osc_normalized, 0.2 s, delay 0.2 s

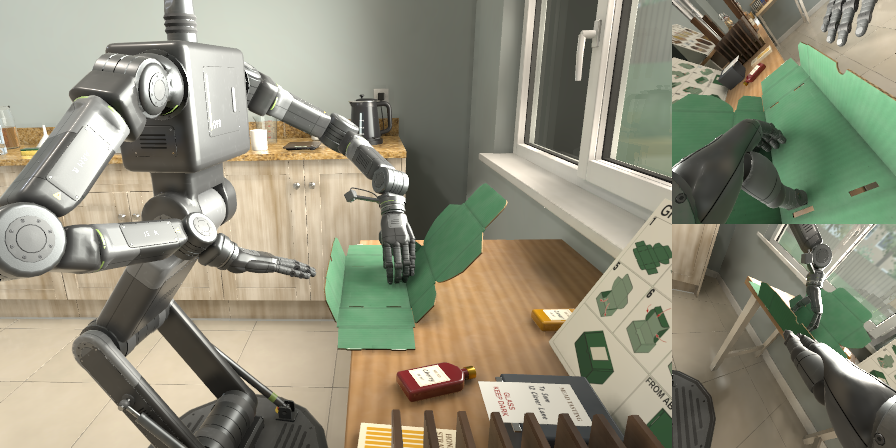R 181 -107 784, 17 14 -98, 73 65 22, 30, tips 56 104 74, 27 144 97, 4 153 102, -18 145 97, -40 124 85. L 420 83 777, 1 0 -100, -23 97 0, 75, tips 19 -1 125, 21 -91 125, 5 -90 125, -12 -93 122, -28 -94 107. Base. Camera 524 -955 1216, -21 93 -29, 98 21 -3

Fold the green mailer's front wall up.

[-0.010, -0.042, 0.008, 0.000, 0.004, 0.005, 0.37, 0.000, 0.000, 0.000, 0.000, 0.000, 0.000, 0.000, 0.000, 0.000, 0.000, 0.000, 0.000, 0.000, 0.000, 0.000, 0.000, 0.000, 0.000, 0.000, 0.000, 0.000, -0.54, 0.000, 0.000, 0.000, 0.000, 0.000, 0.000, 0.000, 0.000, 0.000, 0.000, 0.000, 0.000, 0.000, 0.000, 0.000, 0.000, 0.000, 0.000]
